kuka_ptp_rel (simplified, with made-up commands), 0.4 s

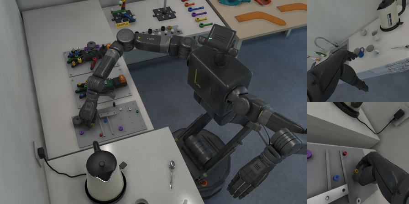R joints 96 46 -103 79 98 -39 -7, 622 -222 872, 4 3 -100, 80 59 5, 12, tips 15 27 124, 15 65 125, 7 43 74, -10 40 66, -22 39 60. L joints 33 105 11 95 105 -91 8, 353 504 1199, 0 0 -100, -100 0 0, 96, tips 15 12 123, 21 -106 124, 4 -106 125, -13 -107 122, -28 -104 102. Torso joints 243. Base. Camera 914 705 2250, -37 -50 -78, -83 55 4

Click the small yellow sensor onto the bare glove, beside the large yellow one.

R: GRIP(3.2)
R: SET_thumb({thumb_x 0.2, thumb_y 3.8, thumb_z 0.0})
R: SET_index({index_x 0.1, index_y -4.3, index_z 0.5})
